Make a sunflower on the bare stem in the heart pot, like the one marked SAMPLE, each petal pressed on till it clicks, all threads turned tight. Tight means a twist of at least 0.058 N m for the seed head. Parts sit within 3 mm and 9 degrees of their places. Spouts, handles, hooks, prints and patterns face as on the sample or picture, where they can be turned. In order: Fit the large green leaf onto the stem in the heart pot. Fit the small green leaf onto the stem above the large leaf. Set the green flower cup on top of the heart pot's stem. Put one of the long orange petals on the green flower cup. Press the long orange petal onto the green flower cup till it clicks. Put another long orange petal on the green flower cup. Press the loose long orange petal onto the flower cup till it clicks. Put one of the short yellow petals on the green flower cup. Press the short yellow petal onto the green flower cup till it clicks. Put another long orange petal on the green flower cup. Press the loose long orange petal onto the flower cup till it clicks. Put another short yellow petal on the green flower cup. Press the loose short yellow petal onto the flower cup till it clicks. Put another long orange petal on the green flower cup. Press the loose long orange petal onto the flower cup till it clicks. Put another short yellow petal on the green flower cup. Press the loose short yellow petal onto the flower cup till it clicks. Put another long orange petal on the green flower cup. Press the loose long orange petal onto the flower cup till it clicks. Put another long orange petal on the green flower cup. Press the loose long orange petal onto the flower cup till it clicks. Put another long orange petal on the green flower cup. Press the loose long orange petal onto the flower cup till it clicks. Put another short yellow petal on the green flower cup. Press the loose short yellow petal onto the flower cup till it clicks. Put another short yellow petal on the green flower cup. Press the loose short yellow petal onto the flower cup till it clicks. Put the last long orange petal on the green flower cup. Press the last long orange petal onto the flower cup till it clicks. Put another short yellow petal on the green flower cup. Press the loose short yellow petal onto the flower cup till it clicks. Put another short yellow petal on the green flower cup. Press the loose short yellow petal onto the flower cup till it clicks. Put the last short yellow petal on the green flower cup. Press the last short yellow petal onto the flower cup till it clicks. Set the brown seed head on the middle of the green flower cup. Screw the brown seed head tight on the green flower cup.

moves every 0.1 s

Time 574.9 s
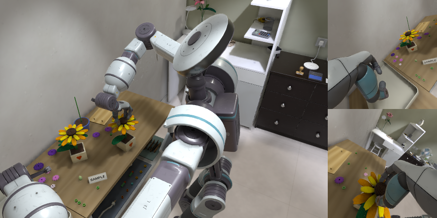C540 R439764536499600501566500575048t521522653i534590654m509590654e478661595 L368733396500600500566500425014t524466633i526418635m509446593e466671298

R501500500500551500500
R501500500500551500500e512512511
R501499501500551500500
R501500500500551500500
R502500500499551500500e527508521
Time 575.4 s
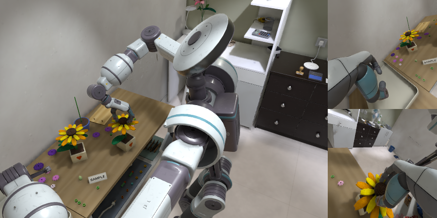C540 R439764536500600502600500491048t521521653i534590654m509590654e485668600 L368733396500600500566500425014t524466633i526418635m509446593e466671298

R502500500499550501500
R501500499499550501500
R501499499499551501500
R502500499499551501500e547502524
R502500499499551501500
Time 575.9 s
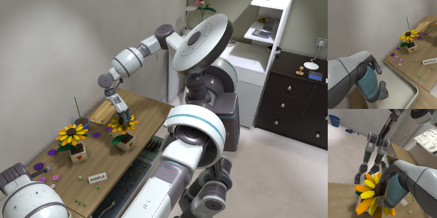C540 R440764536500600502552501414048t521521653i534589654m509589654e504670612 L368733396500600500566500425014t524466633i526418635m509446593e466672297

R501500499499551501500
R501500499500551501500
R501500499500548502500e546493514
R501500499499543502500
R501500498499536502500
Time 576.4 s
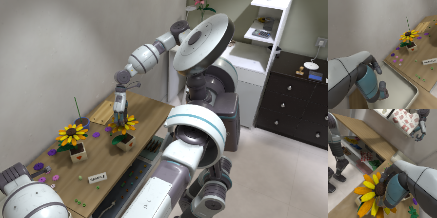C540 R439764536501600501468501405048t520521653i534589654m509590654e527668620 L368733396500600500566500425014t524466633i526418635m509446593e467671298

R502500498500527502500
R501499499500517502500
hold
R501500499
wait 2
Rt501503500m500499500
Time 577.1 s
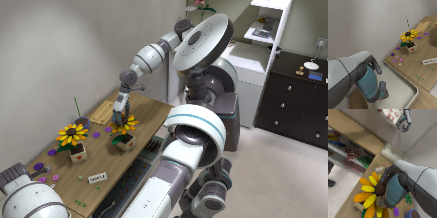C540 R439764535500600500449500414049t520520653i534589654m509590654e533666621 L368733396500600500566500425014t524466633i526418635m509446593e466671298

Rt500499500i500499500m500499500
Ri500501500m500501500
hold
Rt500499500i500502500m500502500
Ri500502500m500502500
Rt501495500i500506500m500506500
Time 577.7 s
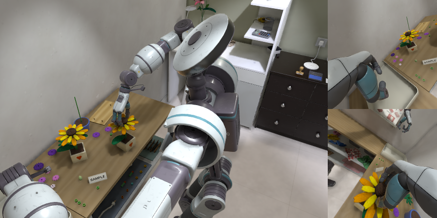C540 R440764535500600501449500414053t519518653i534591654m509592654e533666621 L368733396500600500566500425014t524466633i526418635m509446593e466671298

Rt501494500i500509500m500509500
Rt501496500
Rt501500500
hold
Ri500501501
hold
R499500499
R499500499500496500500
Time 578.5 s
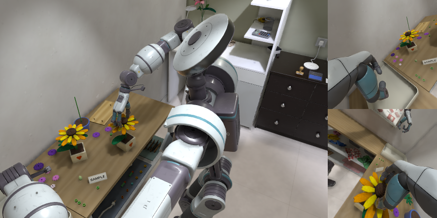C540 R439764535500600501449500414065t521515653i534601655m509601655e533666621 L368733396500600500566500425014t524466633i526418635m509446593e466671298

R500500499500488500500e491500498
R500500500500478500500
R500500501500469499500
R500500501500460499500
R499500501500454499500
